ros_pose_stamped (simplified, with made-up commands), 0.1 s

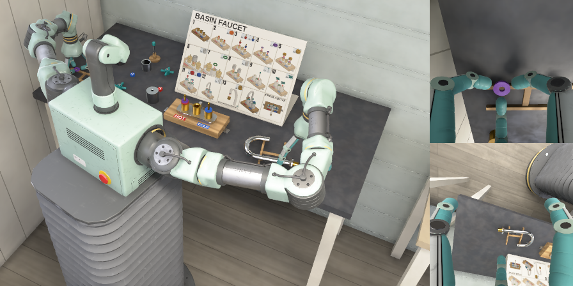R 375 -454 1108, 0 0 -100, 0 100 0, 142, tips 0 -82 147, 71 41 147, -71 41 147. L 438 677 848, 0 0 -100, 67 -74 0, 35, tips 0 26 132, 22 -13 132, -22 -13 132. Base. Camera -656 -847 2205, 58 41 -71, 60 -80 3
right_pose: {position: {x: 0.3754, y: -0.4535, z: 1.1079}, orientation: {x: 0.000, y: -1.000, z: 0.001, w: 0.001}}
right_gripper: {position: 0.1421}
right_thumb: {thumb_x: 0.0000, thumb_y: -0.0819, thumb_z: 0.1467}
right_index: {index_x: 0.0707, index_y: 0.0408, index_z: 0.1467}
right_middle: {middle_x: -0.0707, middle_y: 0.0408, middle_z: 0.1467}
left_pose: {position: {x: 0.4377, y: 0.6770, z: 0.8480}, orientation: {x: 0.932, y: 0.361, z: 0.001, w: 0.002}}
left_gripper: {position: 0.0348}
left_thumb: {thumb_x: 0.0000, thumb_y: 0.0256, thumb_z: 0.1319}
left_index: {index_x: 0.0217, index_y: -0.0127, index_z: 0.1318}
left_middle: {middle_x: -0.0218, middle_y: -0.0128, middle_z: 0.1319}
base: {forward: 0.0000, left: 0.0000, turn_left: 0.000}

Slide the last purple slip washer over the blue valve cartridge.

right_pose: {position: {x: 0.3755, y: -0.4536, z: 1.1079}, orientation: {x: 0.000, y: -1.000, z: 0.000, w: 0.001}}
right_thumb: {thumb_x: 0.0000, thumb_y: -0.0818, thumb_z: 0.1467}
left_pose: {position: {x: 0.4380, y: 0.6761, z: 0.8420}, orientation: {x: 0.932, y: 0.361, z: 0.002, w: 0.002}}
left_gripper: {position: 0.0347}
left_thumb: {thumb_x: 0.0000, thumb_y: 0.0259, thumb_z: 0.1328}
left_index: {index_x: 0.0222, index_y: -0.0128, index_z: 0.1330}
left_middle: {middle_x: -0.0220, middle_y: -0.0128, middle_z: 0.1331}
base: {forward: 0.0001, left: 0.0002, turn_left: 0.000}
